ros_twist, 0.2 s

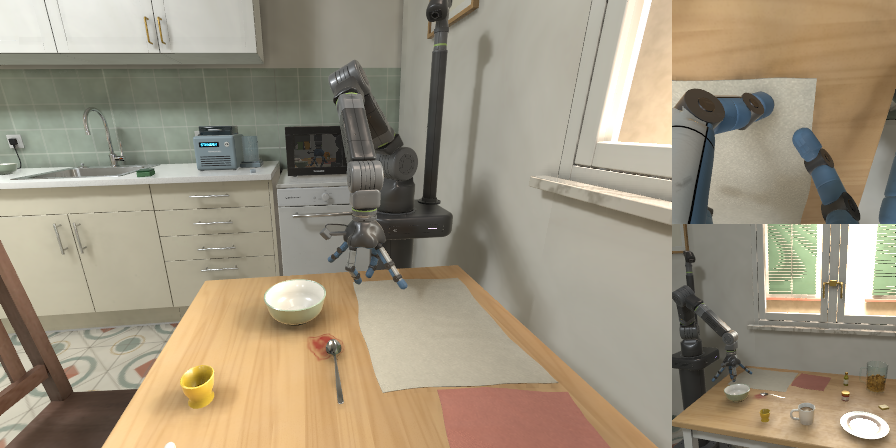R 420 -188 33, 0 0 -100, -67 74 0, 26, tips 0 -21 147, 113 0 131, 0 21 147, -113 0 131. Camera 1134 -324 401, -95 9 -30, 10 99 -2

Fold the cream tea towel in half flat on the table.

twist: {linear: {x: 0.001, y: -0.002, z: -0.021}, angular: {x: 0.00, y: 0.00, z: 0.00}}
gripper: {position: 0.026}
thumb: {thumb_x: 0.000, thumb_y: 0.000, thumb_z: 0.000}
index: {index_x: 0.000, index_y: 0.000, index_z: 0.000}
middle: {middle_x: 0.000, middle_y: 0.000, middle_z: 0.000}
ring: {ring_x: 0.000, ring_y: 0.000, ring_z: 0.000}
